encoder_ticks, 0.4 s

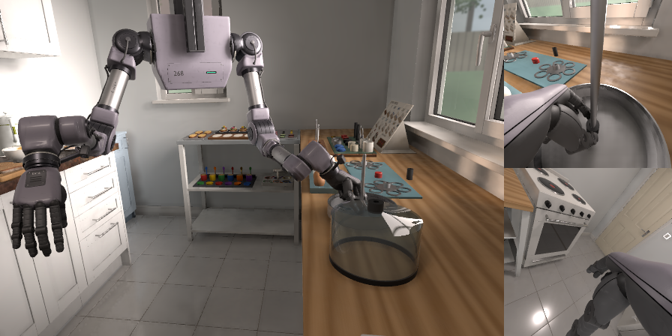R joints 22 23 85 23 -71 -2, 592 -424 986, 0 0 -100, 100 0 0, 96, tips 15 -12 123, 26 105 124, 5 106 125, -16 106 122, -40 102 103. L joints 16 0 67 -42 -70 130, 554 383 874, 53 6 -85, 29 -95 11, 7, tips 15 -31 124, 22 -61 126, 5 -45 63, -12 -43 56, -28 -40 51. Torso joints 575. Base. Camera 1282 -264 1276, -90 35 -27, 37 93 -4
2299,2306,3019,2312,1243,2026,96,15,-12,123,26,105,124,5,106,125,-16,106,122,-40,102,103,2225,2044,2806,1570,1255,3528,7,15,-31,124,22,-61,126,5,-45,63,-12,-43,56,-28,-40,51,575,0,0,2048

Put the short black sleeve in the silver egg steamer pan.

2299,2306,3019,2312,1243,2026,96,15,-12,123,26,105,124,5,106,125,-16,106,122,-40,102,103,2224,2044,2805,1569,1256,3528,10,14,-29,124,22,-62,125,5,-45,63,-12,-43,56,-27,-40,51,575,0,0,2048
